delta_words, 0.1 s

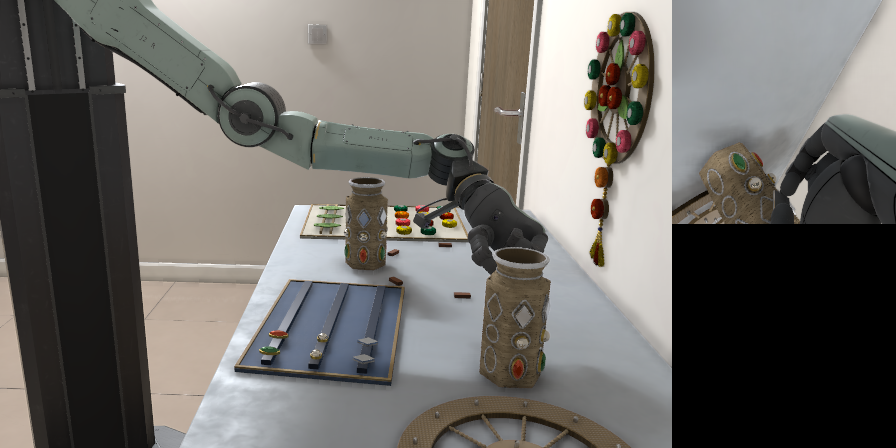R 239 320 812, -22 20 -95, 86 50 -9, 3, tips 22 40 129, 24 70 131, 8 54 76, -14 51 68. Camera 431, 0 29 96, 100 -1 0

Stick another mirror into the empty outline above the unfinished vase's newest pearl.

R right 1 down 5 near 8 tipnear 3 ccw 4 tipleft 4 close 3t501507497i501494497m500500500r500499500
